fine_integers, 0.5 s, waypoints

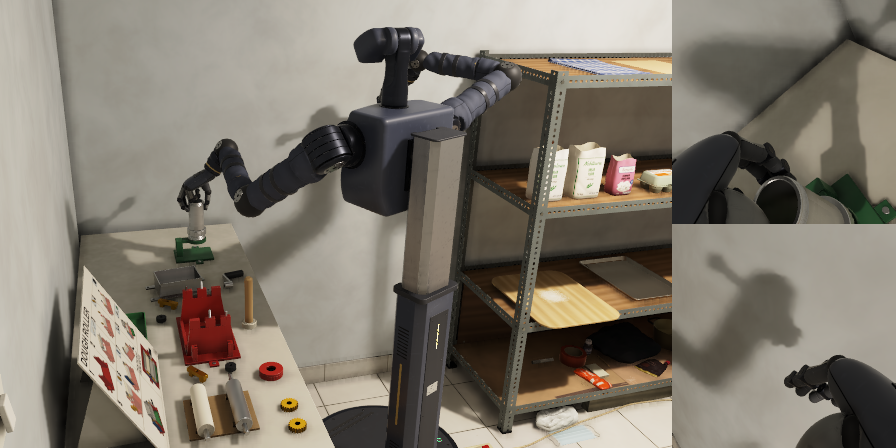R 456 -439 447, 0 0 -100, 100 0 0, 96, tips 15 -12 123, 21 106 124, 4 106 125, -13 107 122, -28 104 102. L 672 244 176, 0 0 -100, -48 -88 0, 42, tips 15 -17 124, 24 -74 125, 6 -74 125, -10 -42 56, -22 -42 51. Base. Camera -1158 1358 961, 67 -64 -37, -68 -73 4
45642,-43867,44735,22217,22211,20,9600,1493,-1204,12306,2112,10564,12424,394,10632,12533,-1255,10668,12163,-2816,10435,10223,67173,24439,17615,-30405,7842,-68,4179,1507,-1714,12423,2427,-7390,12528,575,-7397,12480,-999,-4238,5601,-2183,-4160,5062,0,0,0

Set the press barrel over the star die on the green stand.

45744,-43775,44736,22217,22214,2,9600,1492,-1200,12307,2113,10562,12425,393,10631,12533,-1256,10666,12164,-2816,10434,10224,67094,24593,17182,-28876,12402,-37,2715,1707,-4032,11902,2280,-6176,12294,588,-6341,12185,-1029,-4178,5624,-2109,-4078,5104,-3,0,2
